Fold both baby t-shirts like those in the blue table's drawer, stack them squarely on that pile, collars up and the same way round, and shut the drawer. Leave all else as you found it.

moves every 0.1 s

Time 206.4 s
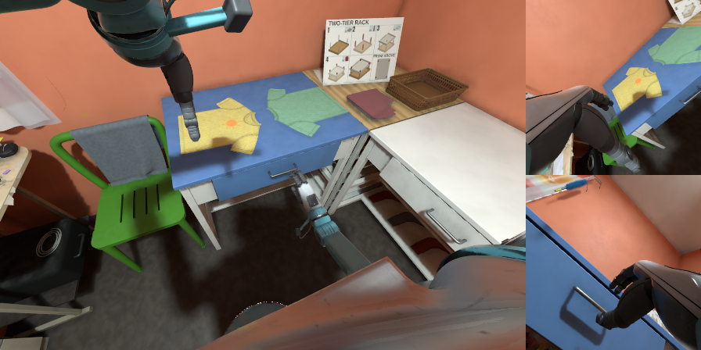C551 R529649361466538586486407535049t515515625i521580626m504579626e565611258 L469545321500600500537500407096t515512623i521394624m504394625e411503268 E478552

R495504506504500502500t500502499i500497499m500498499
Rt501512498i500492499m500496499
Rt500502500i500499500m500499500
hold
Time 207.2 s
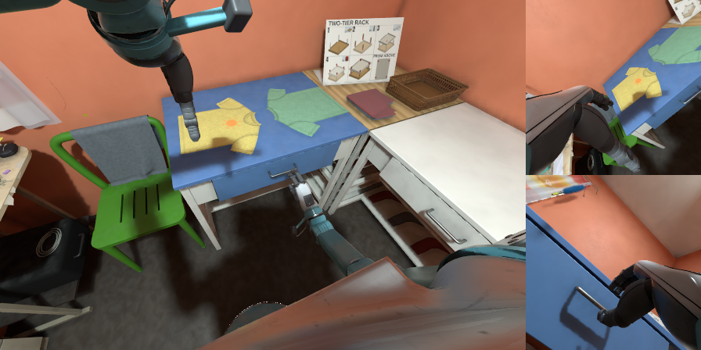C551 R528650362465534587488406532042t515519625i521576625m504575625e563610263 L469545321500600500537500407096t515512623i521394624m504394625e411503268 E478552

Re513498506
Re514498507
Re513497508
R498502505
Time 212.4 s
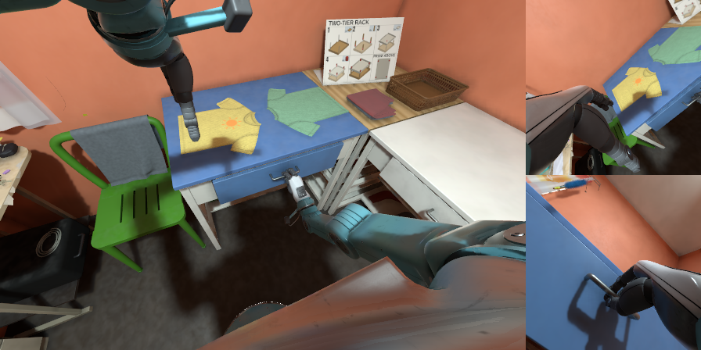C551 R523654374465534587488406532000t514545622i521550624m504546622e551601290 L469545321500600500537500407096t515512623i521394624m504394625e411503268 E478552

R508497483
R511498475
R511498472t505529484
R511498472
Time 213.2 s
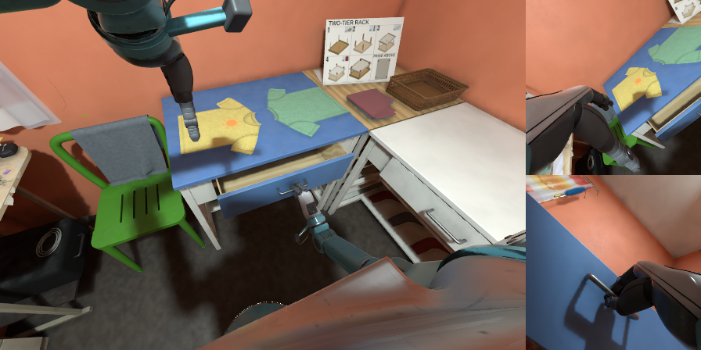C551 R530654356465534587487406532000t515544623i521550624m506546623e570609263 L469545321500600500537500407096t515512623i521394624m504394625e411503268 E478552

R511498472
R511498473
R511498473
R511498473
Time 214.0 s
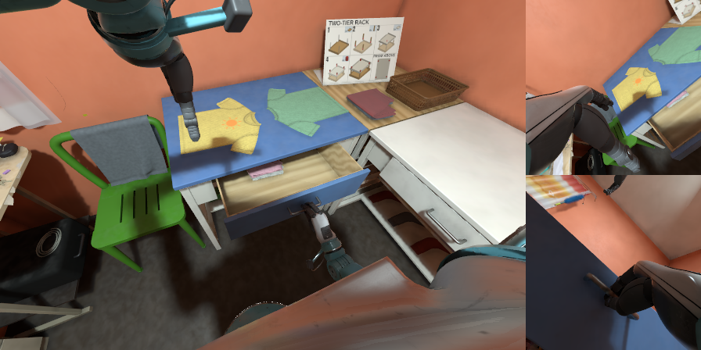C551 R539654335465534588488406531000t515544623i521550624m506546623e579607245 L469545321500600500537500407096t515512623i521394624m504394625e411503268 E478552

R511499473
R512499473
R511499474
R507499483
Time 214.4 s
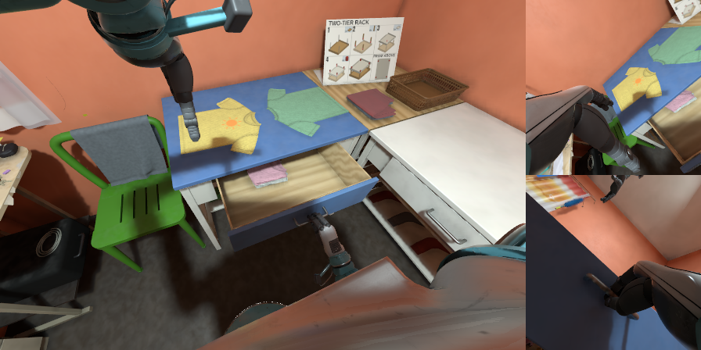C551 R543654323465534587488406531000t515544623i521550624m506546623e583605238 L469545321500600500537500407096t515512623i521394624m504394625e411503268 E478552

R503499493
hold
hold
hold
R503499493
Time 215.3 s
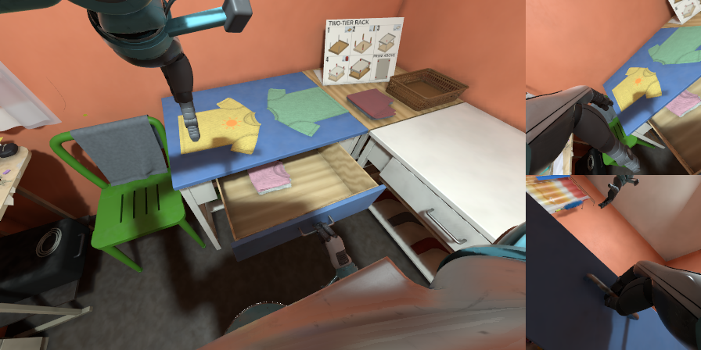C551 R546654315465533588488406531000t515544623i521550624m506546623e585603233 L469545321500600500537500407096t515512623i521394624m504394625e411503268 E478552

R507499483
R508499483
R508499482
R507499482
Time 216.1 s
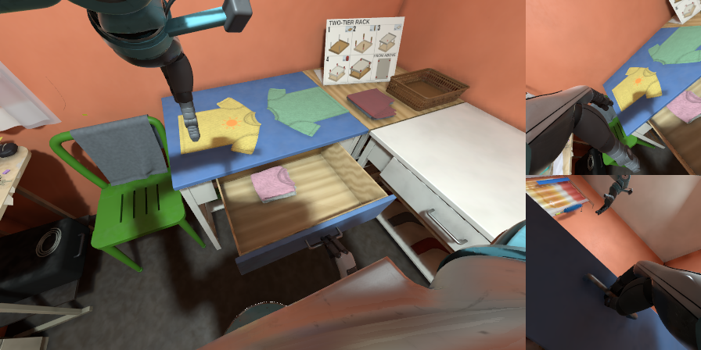C552 R551654304465533588488406531000t515544623i521551625m506547623e588600227 L469545321500600500537500407096t515512623i521394624m504394625e411503267 E478552

R510500476
R509499476
hold
hold
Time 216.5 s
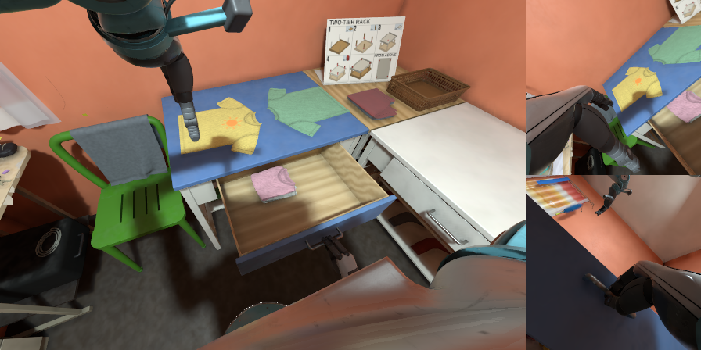C552 R552654303465533588488406531000t516545623i521555626m506551626e588599226 L469545321500600500537500407096t515512623i521394624m504394625e411503267 E478552

R506497483499500500500
R504496487499500499500
R504496487
R504496486
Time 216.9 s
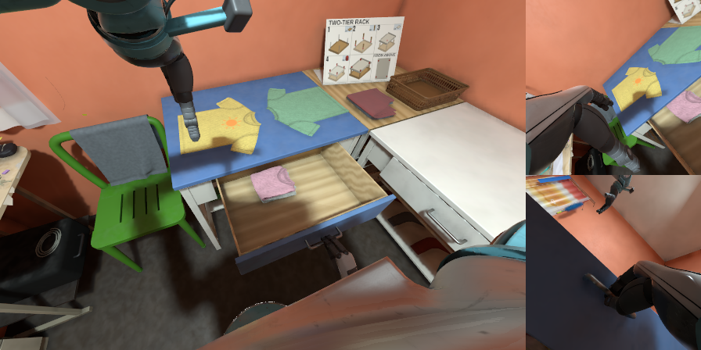C552 R551654303466535587487406532000t516545623i521554625m506550625e588599226 L469545321500600500537500407096t515512623i521394624m504394625e411503267 E478552

R504496486
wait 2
R500498497
R497499506501500501500
R497499507
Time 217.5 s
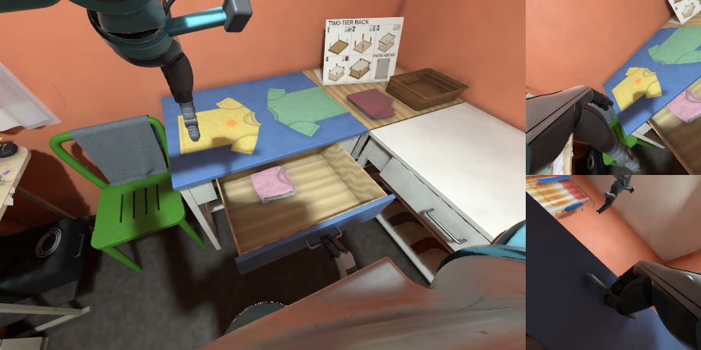C551 R551655305466534588487406532000t516545623i521552625m506548624e587600228 L469545321500600500537500407096t515512623i521394624m504394625e411503268 E478552

hold
hold
hold
hold
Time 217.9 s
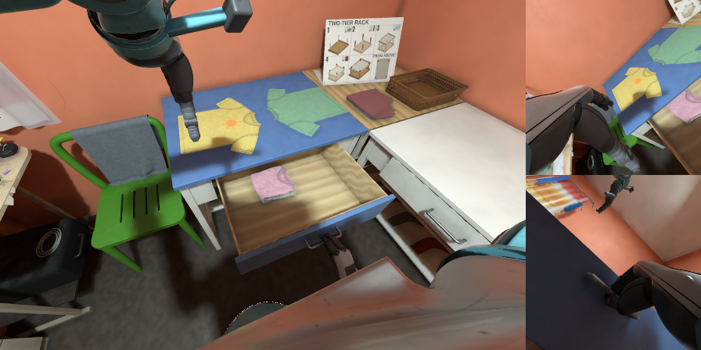C551 R550655306466534588488406531000t515545623i521552625m506547623e587600228 L469545321500600500537500407096t515512623i521394624m504394625e411503268 E478552

R494499513
R489499526
R487499534
R487499533
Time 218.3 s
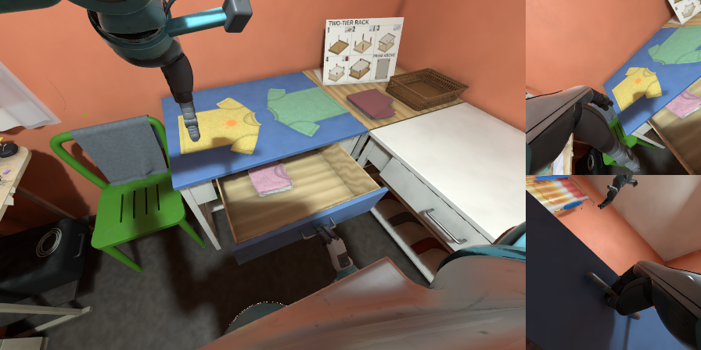C551 R546655316466533588488406531000t515545622i521551625m506547623e585603233 L469545321500600500537500407096t515512623i521394624m504394625e411503268 E478552

R487498532
R487498532
R486499533
R486499533
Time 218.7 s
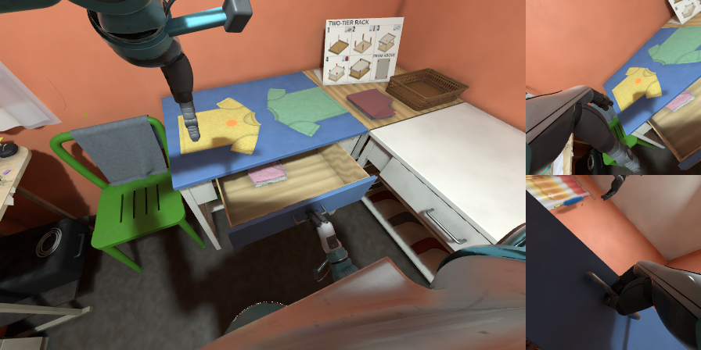C551 R542654328466533588488406531000t515545622i521551625m506547623e581606241 L469545321500600500537500407096t515512623i521394624m504394625e411503268 E478552

R487499532
R487499532
R487498532
R487498532
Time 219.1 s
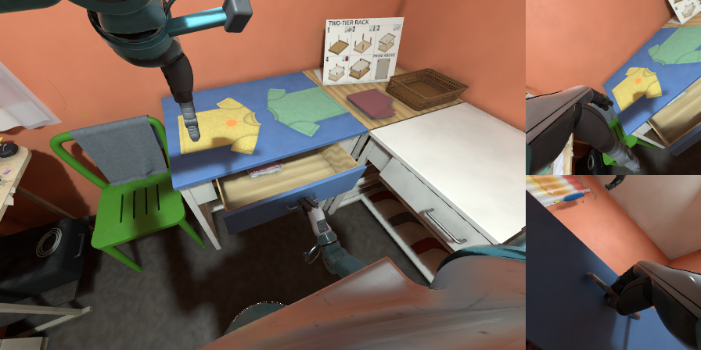C551 R536654342466533588488406531000t515545622i521551625m506547623e576608250 L469545321500600500537500407096t515512623i521394624m504394625e411503268 E478552

R487499532
R486499532
R486498532
R487498532
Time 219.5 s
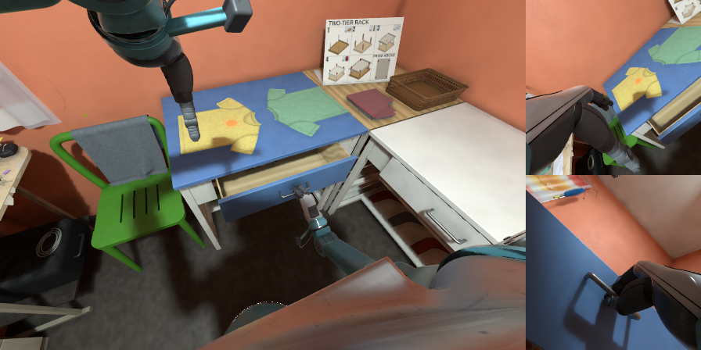C551 R531654355466533588488406531000t515545622i521551625m506547623e570609262 L469545321500600500537500407096t515512623i521394624m504394625e411503268 E478552

R487499532
R486499533
R486499533
R487499531
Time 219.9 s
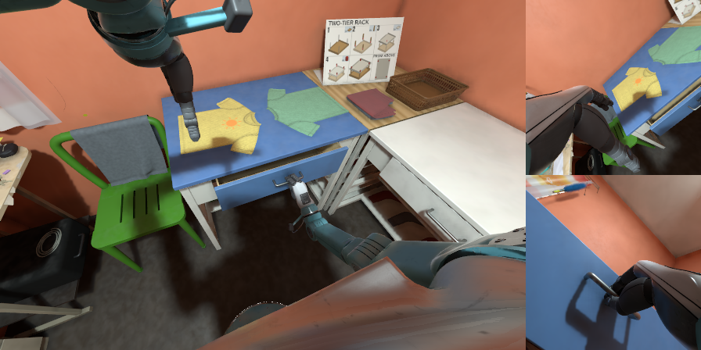C551 R526654367466533588488406531000t515545622i521551625m506547623e561607277 L469545321500600500537500407096t515512623i521394624m504394625e411503268 E478552

R491499520
hold
R499499501
hold
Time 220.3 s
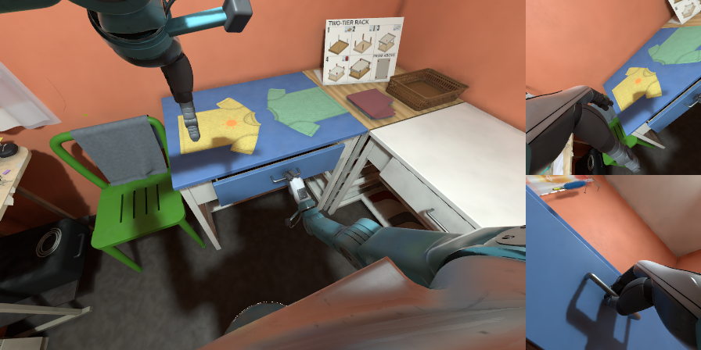C551 R524654372466534588488406531000t515545623i521551625m506547623e555604284 L469545321500600500537500407096t515512623i521394624m504394625e411503268 E478552

hold
Rt504523488i499484492m499496497
Rt502504497i500499498m499508501
Rt500480502i501514501m499524503
Rt501475502i501524501m500527503
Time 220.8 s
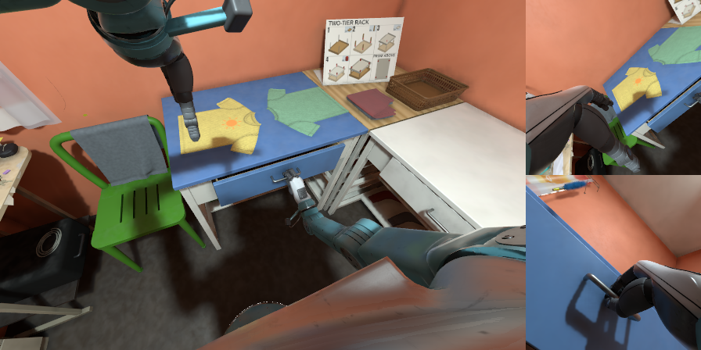C551 R524654372465533588488406531000t515540623i521553624m504555624e556605284 L469545321500600500537500407096t515512623i521394624m504394625e411503268 E478552

Rt501473502i501524502m500519502
Rt500487500i500518500m500514500
Rt500496500i500513500m500509500
Rm500504500
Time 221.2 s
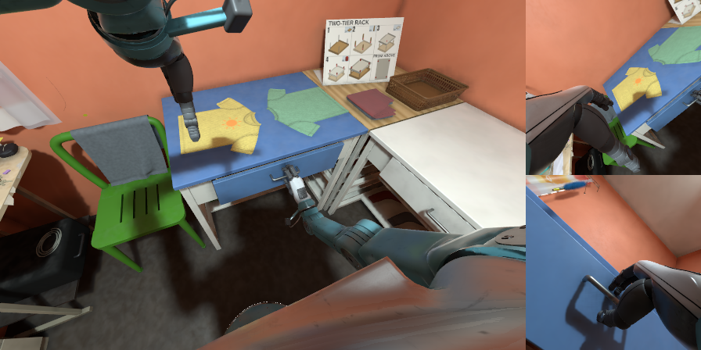C551 R524654372465533588488406531045t515517624i521576625m504577625e556605284 L469545321500600500537500407096t515512623i521394624m504394625e411503268 E478552

Ri500507500m500499500
hold
R502500496i500503500m500498500
R506496487
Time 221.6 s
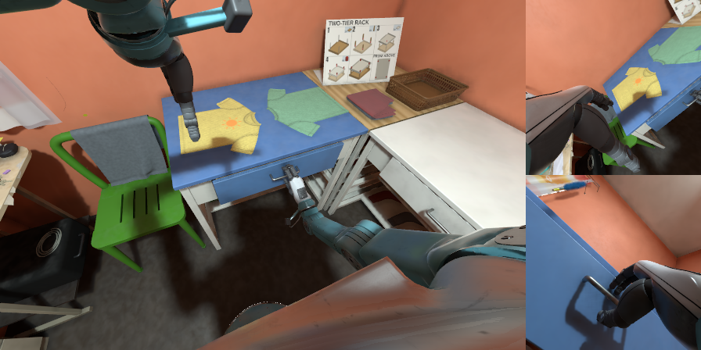C551 R524654372465533588488406531046t515517625i521580625m504577625e557605282 L469545321500600500537500407096t515512623i521394624m504394625e411503268 E478552

R509493479i500499501
R511490473i500495501
R512487470i500494500
R509483472498497498500
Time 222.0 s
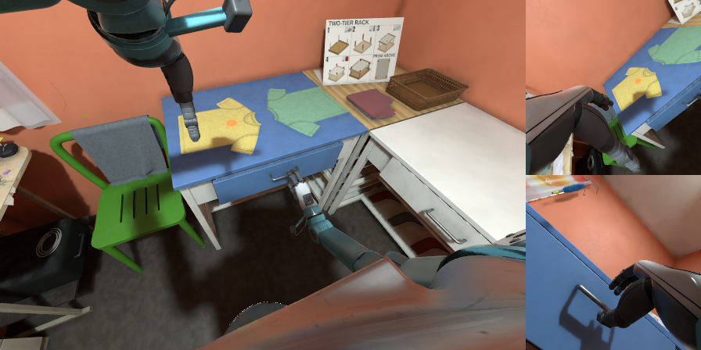C551 R528650362466534587488406532044t515518625i521577626m504576625e570609265 L469545321500600500537500407096t515512623i521394624m504394625e411503268 E478552

R501477479494492495500e541493469
R495474484491489492500
R492473485490488491500
R492473485490488491500
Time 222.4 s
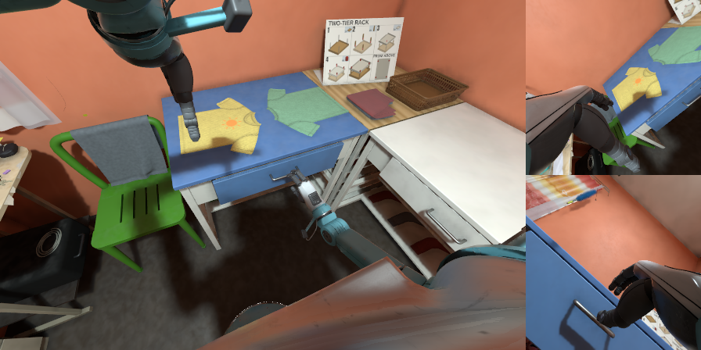C551 R527642354460546579476411539043t515518625i521576625m504576625e586605253 L469545321500600500537500407096t515512623i521394624m504394625e411503268 E478552

R492473485489488492500
R492473485489488492500
R492473486490488492500
R492474486490488491500
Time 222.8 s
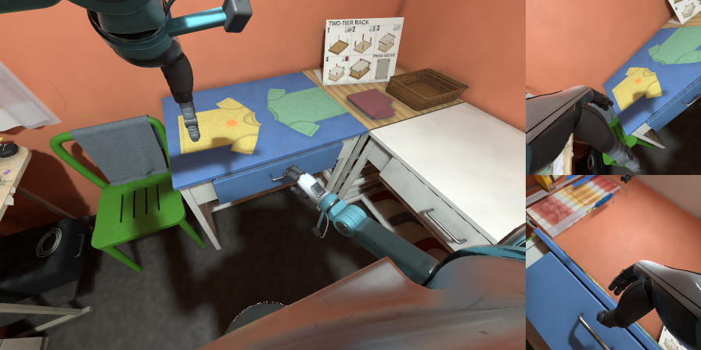C551 R524631348455563564458422547043t515518625i521576625m504576625e599598253 L469545321500600500537500407096t515512623i521394624m504394625e411503268 E478552

R492474486489488491500
R492475486489488491500
R492475486489488492500
R491475486489488492500
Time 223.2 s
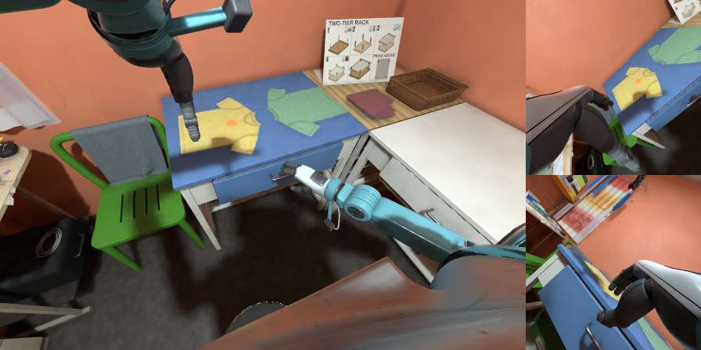C551 R520620340455578543439438549043t515518625i521576625m504576625e610587262 L469545321500600500537500407096t515512623i521394624m504394625e411503268 E478552

R491474486489488491500
R487479486492487491500
R481487485495486491500
R476492485498486491500
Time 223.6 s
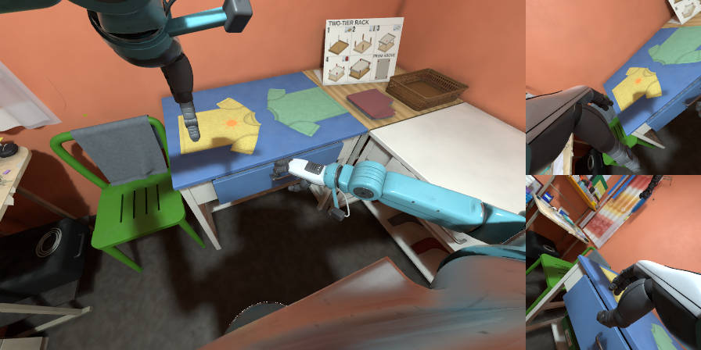C551 R515612333460588525423453543043t515518625i521576625m504576625e615576277 L469545321500600500537500407096t515512623i521394624m504394625e411503268 E478552

R474493485499485491500
R474493484499485491500e482504528
R474493484498485491500e478508526
R474493484498485491500e474510525
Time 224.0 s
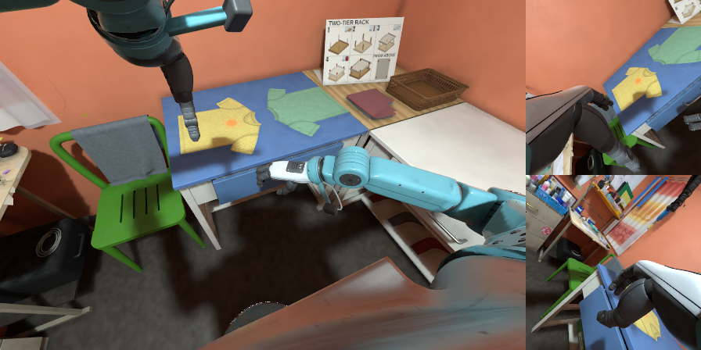C551 R504609327468593516410465527043t515518625i521576625m504576625e609577288 L469545321500600500537500407096t515512623i521394624m504394625e411503268 E478552

R474493485499485491500
R473493485499485491500
R473493485498485491500
R473493484498485491500
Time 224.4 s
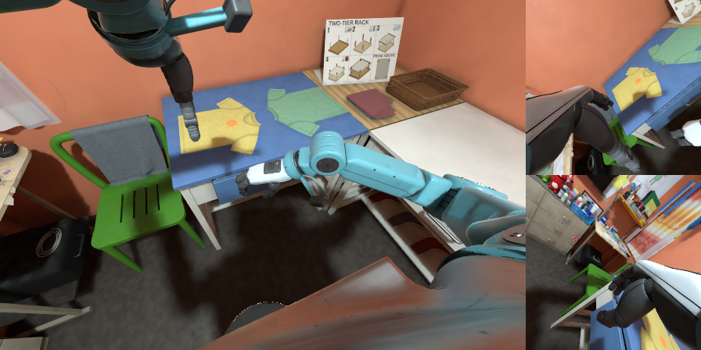C551 R494607320478597508403478507043t515518625i521576625m504576625e596581299 L469545321500600500537500407096t515512623i521394624m504394625e411503268 E478552

R474494484498485491500
R473493484499486491500
R473493484499486490500
R473493484499485490500
